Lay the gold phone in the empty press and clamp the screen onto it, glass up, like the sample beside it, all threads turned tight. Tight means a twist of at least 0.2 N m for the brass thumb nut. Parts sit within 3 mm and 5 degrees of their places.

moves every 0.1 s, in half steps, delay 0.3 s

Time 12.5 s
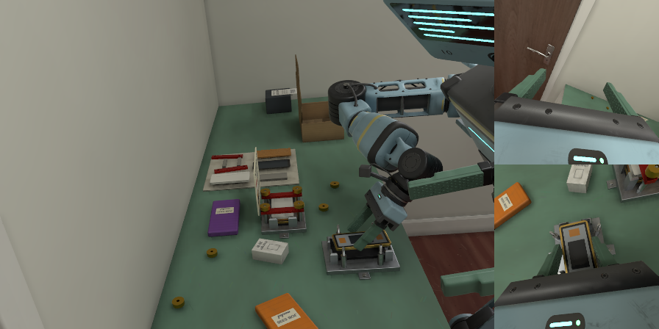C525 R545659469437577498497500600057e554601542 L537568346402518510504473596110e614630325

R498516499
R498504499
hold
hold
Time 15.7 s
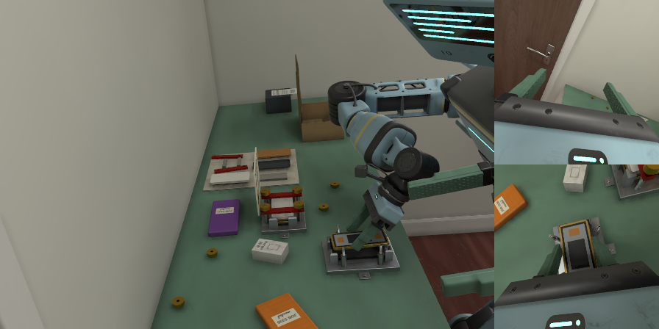C525 R544658469438579501502500600057e554601541 L536568346402518510504473596110e614630325

R500506500497500501500
R499512502497500503500
R499514502
R500512500
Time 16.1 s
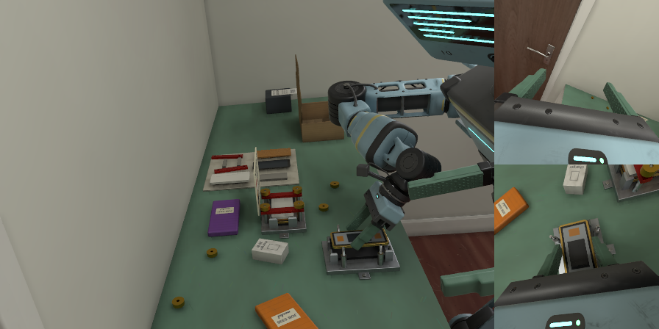C525 R544658469438578501503500600057e554601540 L536568346402518510504473596110e614630325

R501518498
R502522501
R500518500
R500512500
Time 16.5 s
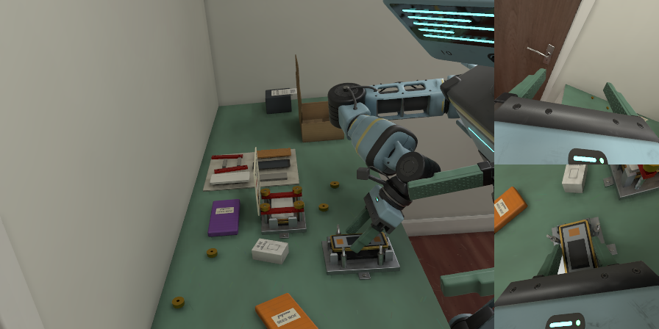C525 R544660469436577500503502600057e554603541 L536568346402518510504473596110e614630325

R500510500
R500506500
R500502500
hold
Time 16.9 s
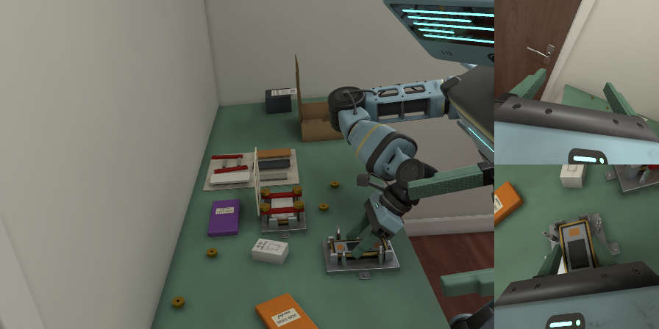C525 R544664469437577500503502600057e554605541 L536568346402518510504473596110e614630325

hold
R500500500500500500510
R500500500500500500506
hold
hold
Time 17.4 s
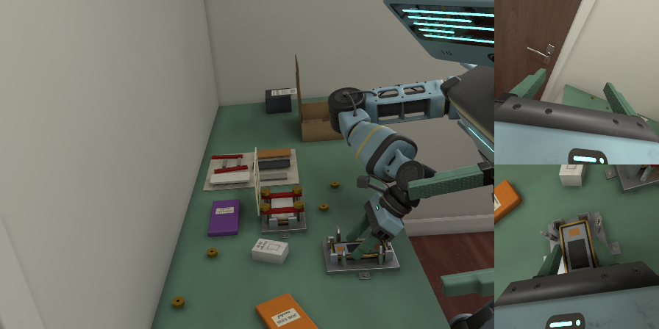C525 R544665469437577500503502600061e554606540 L537568346402518510504473596110e614630325

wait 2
R500478500e499480502
R500454504498500499506e500466509
R492438529
R481438559
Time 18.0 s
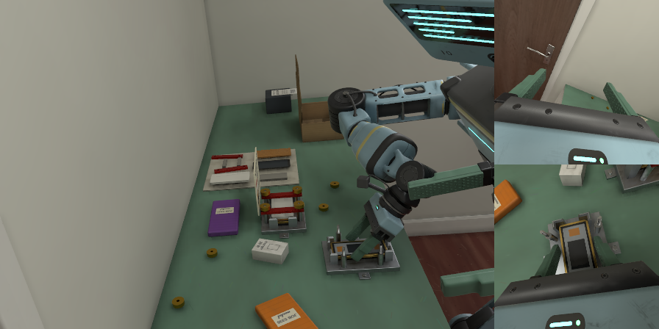C525 R544665469437577500503502600063e554606540 L536568346402518510504473596110e614630325

R469448591
R462462612502500501500e549468628
R461472620e565474631
R460480622e579484628
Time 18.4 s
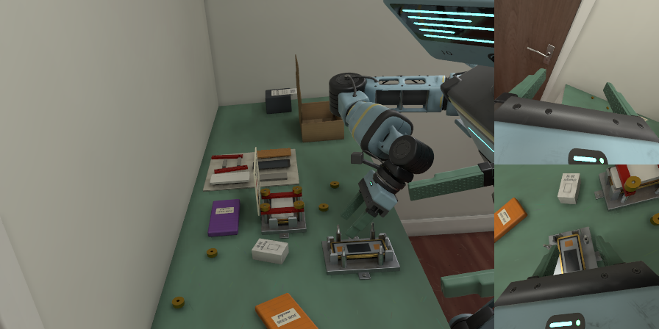C525 R541652478437577500502503600069e556598549 L537568345402518510504473596110e614630325

R459484624e591492618
R461490625e596502605
R459490624502502501500e599506593
R461494625e596510575
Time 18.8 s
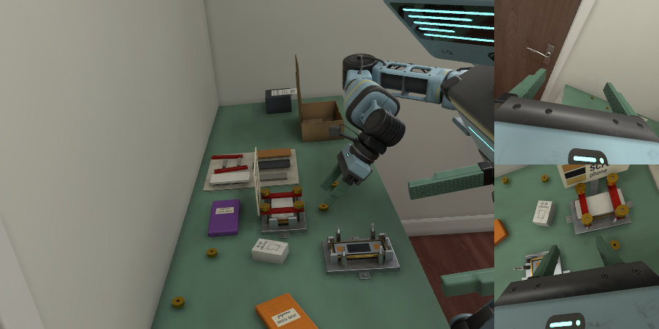C525 R533647503437577500502502600069e570592577 L537568346402518510505473596110e614630325

R459496624e596508566
R461502625e589512552
R459500624e577512538
R459502624e564510528
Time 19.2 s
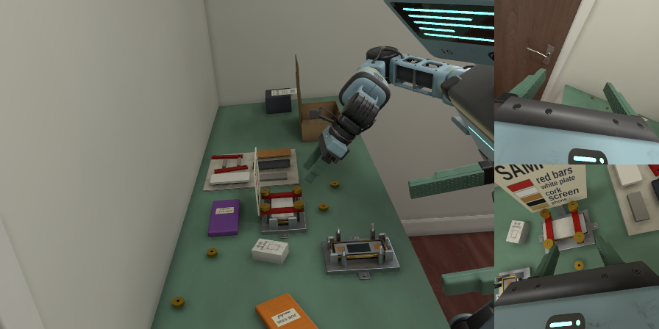C525 R524645530436577501503501600069e591593597 L537568346402518510504473596110e614630325

R461508625502500501500
R462510623
R460512622
R461518620
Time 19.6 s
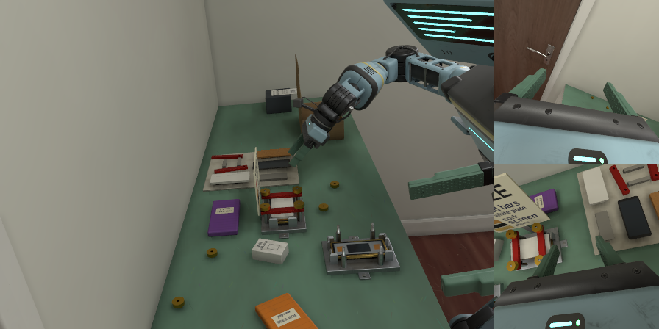C525 R515646557436577501503501600069e608596605 L537568346402518510504473596110e614630325

R463528615
R467538601
R478544567502502501500e490502498
R489546530
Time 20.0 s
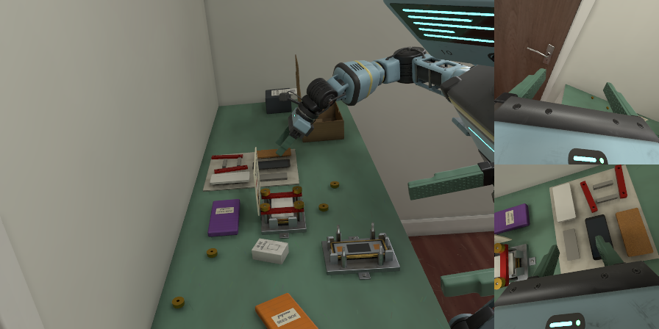C525 R507649583436577501503501600069e615598608 L537568346402518510504473596110e614630325

R497528507502500501500
R502512501
hold
hold
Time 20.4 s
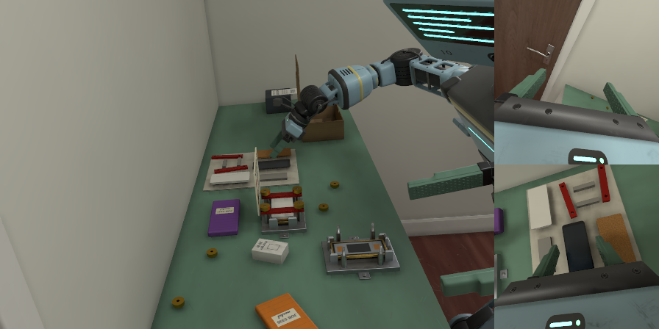C525 R503658596436577502504500600069e613599607 L536568346402518510504473596110e614630325

R489514495
R478528490500498500500
R475538491
R477534497
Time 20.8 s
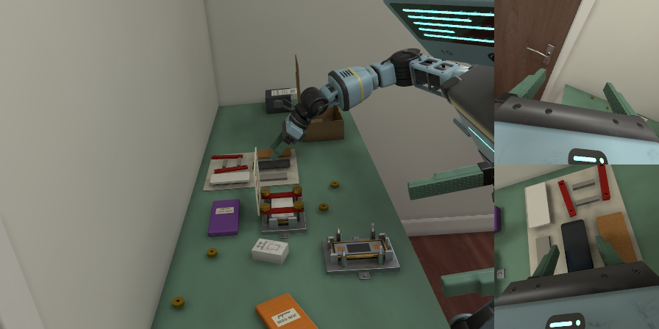C525 R503659596435576502504500600069e613600607 L537568346402518510504473596110e614630325

R485524500
R493510501500500500485
R498504499
hold
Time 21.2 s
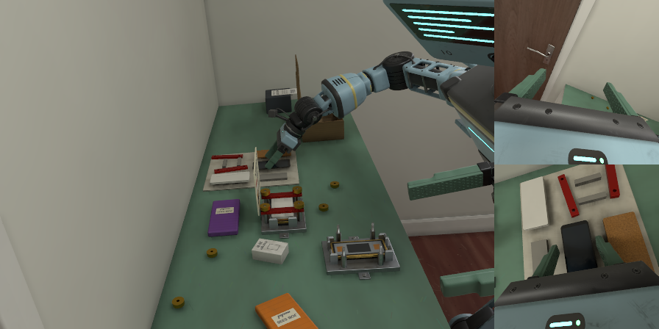C525 R498666594436576502503500600069e607601605 L536568346402518510504473596110e614630325

hold
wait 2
R500458500
R503418493
R517420455
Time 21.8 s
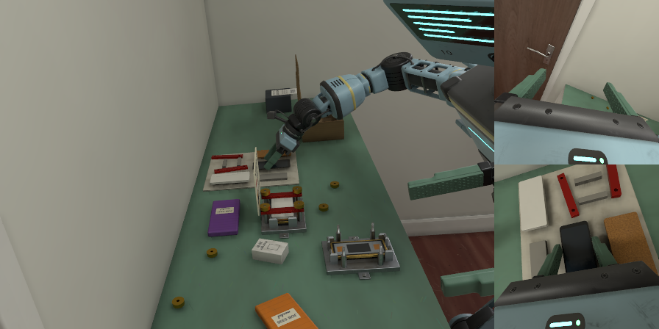C525 R497667594436577502503500600057e606602605 L537568346402518510504473596110e614630325

R533452414e513482506
R541474391
R542482383
R543490381498500499500
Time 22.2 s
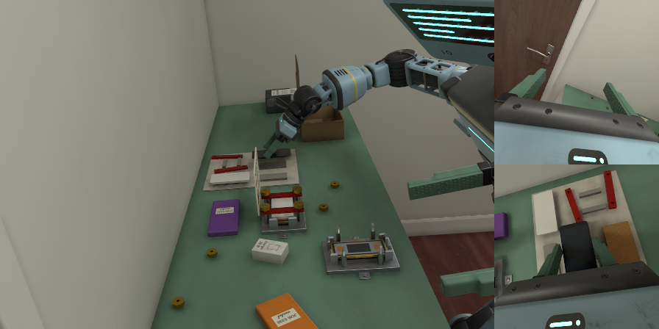C525 R499655590436576502503500600057e609599606 L537568346402518510504473596110e614630325

R543492381
R544494379e460492482
R544496378e450486478
R544496379e439490469
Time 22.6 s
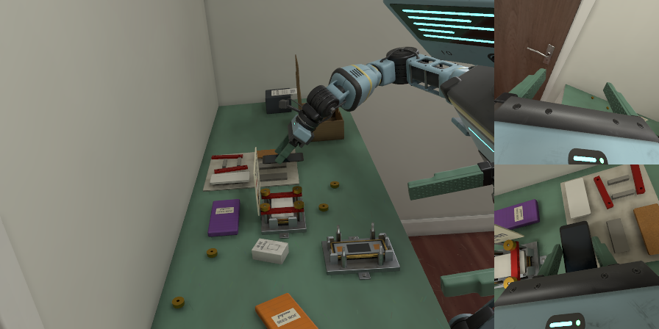C525 R508650566436577502503500600057e609597606 L537568346402518510504473596110e614630325

R544498379e431490463
R543498381e421490450
R544500379e413492438
R544500378e408492425
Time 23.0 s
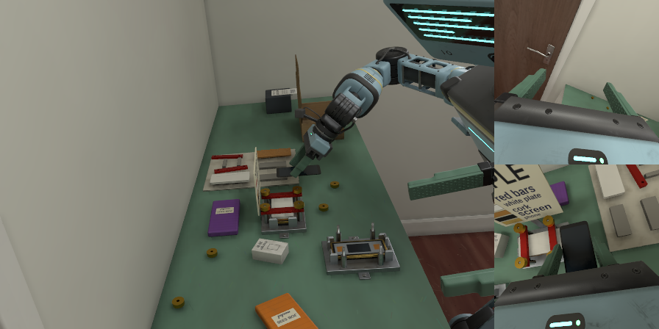C525 R518649540436577501503500600057e598596601 L537568346402518510504473596110e614630325

R544500379e408494410
R546500380e411496394
R546500380499500497500e418498382
R546504380e428504375
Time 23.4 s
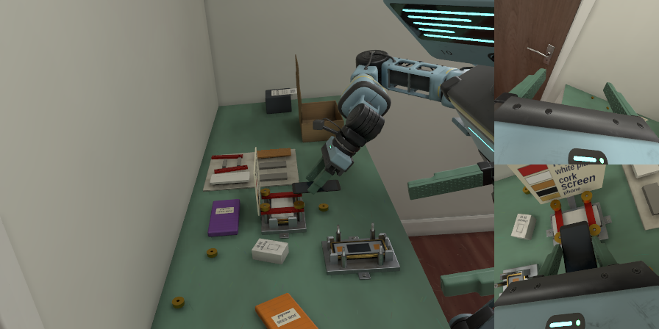C525 R527649514436577501502501600057e579594588 L537568346402518509504473596110e614630325

R545506382e440508372
R542512389e455512373
R535524404e469520386
R523540442e484528427
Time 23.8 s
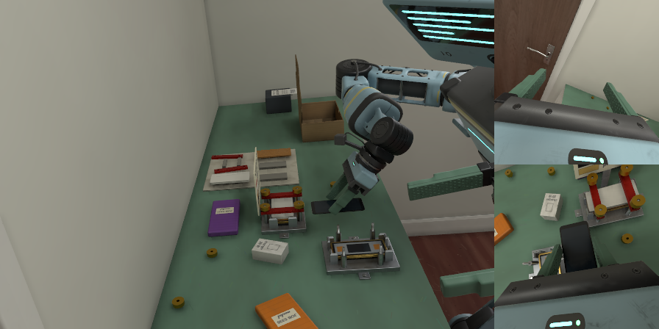C525 R537649488437578501503501600057e561593564 L536568346402518510504473596110e614630325

R508546482
R500532500
hold
hold
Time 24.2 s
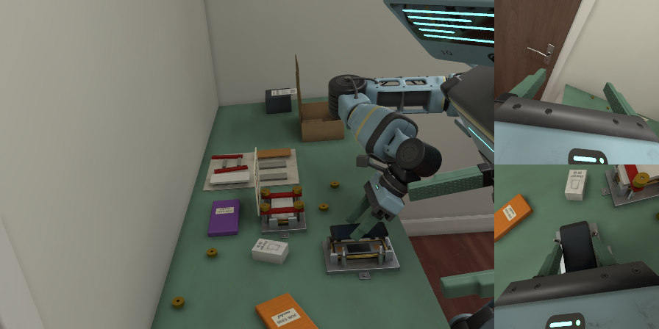C525 R544655469437578502503500600057e554599540 L536568345402518510504473596110e614630325

hold
R499504502
R497508501
R498520499
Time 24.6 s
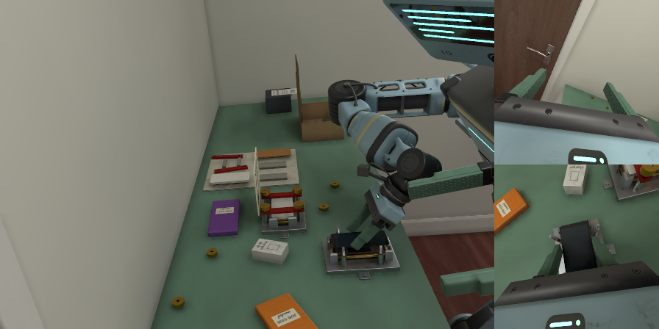C525 R544658469437578501503501600057e554600540 L537568346402518510504473596110e614630325

R500526500
R500522500
R500510500
hold
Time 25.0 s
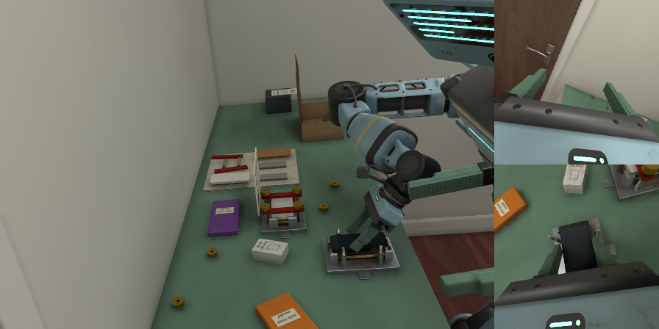C525 R544660469437578501503501600057e554602540 L537568346402518510504473596110e614630325

hold
R500500500500500500507
hold
hold
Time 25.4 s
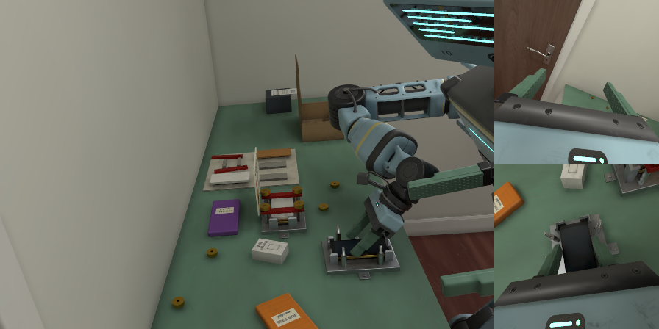C525 R544663469437578501503501600057e554603540 L537568346402518510504473596110e614630325

hold
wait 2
R500478500
R499454506500500500506
R490446537501500498500e509460545
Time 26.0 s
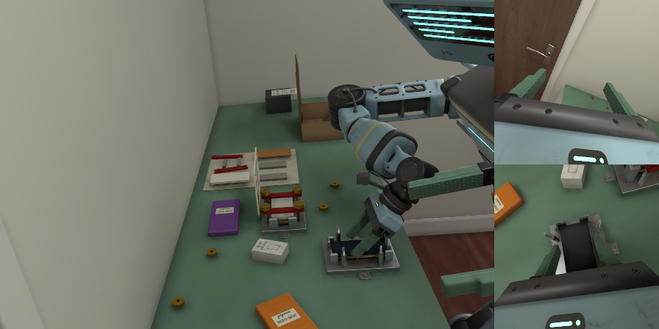C525 R544663469437578501503501600064e554603540 L537568346402518510504473596110e614630325

R479452574501500494500e522456590
R472464605500500491500e540466624
R467474621500500489500e557480640
R467482627500500489500e574488641
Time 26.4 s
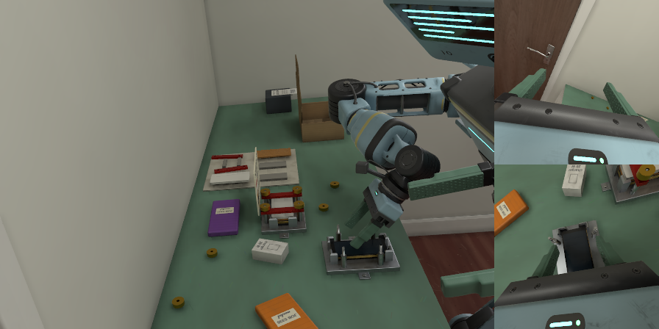C525 R543655472437578501503500600070e554599544 L537568345402518510504473596110e614630325

R467486627500500489500e586488629
R466490629499500487500e594494615
R466494629499502487500e594498595
R465496631501502487500e593506582
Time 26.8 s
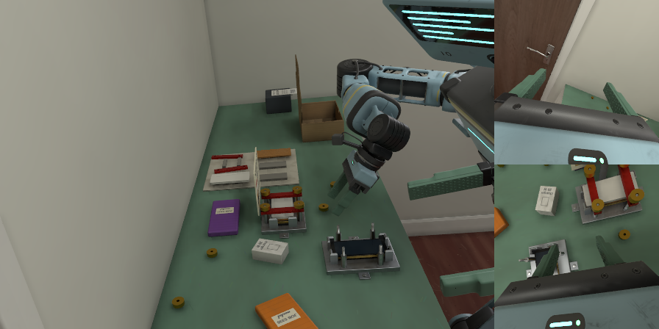C525 R536649496443582501502500600070e567593573 L536568346402518510505473596110e613630325

R466494629501500487500e587504566
R468498630500500485500e576502551
R466498629499500487500
R466498629501500487500
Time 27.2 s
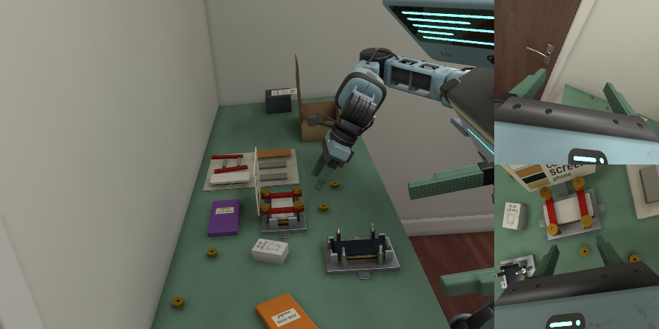C525 R529647524451587501503501600070e587593594 L537568346402518510505473596110e613630325

R468500630501500487500
R466502629501500487500
R467504627501500487500
R467504627501500487500e497494501
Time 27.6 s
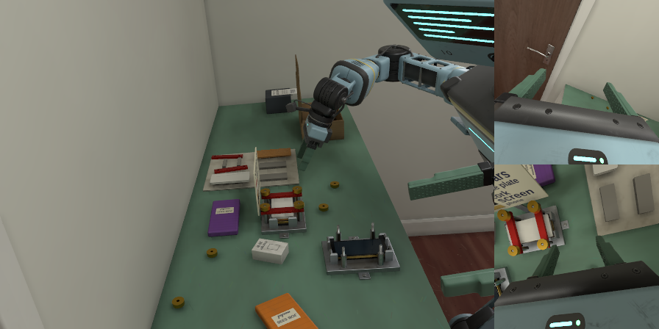C525 R522647552460592501503501600070e602594603 L537568346402518510504473596110e613630325

R467506627501500487500
R467506627500500489500
R467512625500500489500
R469520615501500492500
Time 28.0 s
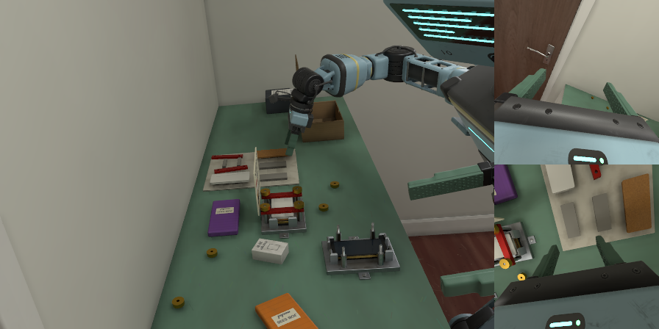C525 R515648580470595501503500600070e605595604 L537568346402518510504473596110e613630325

R472530599501500494500
R481544564502500496500
R491554525
R497540503503500499500
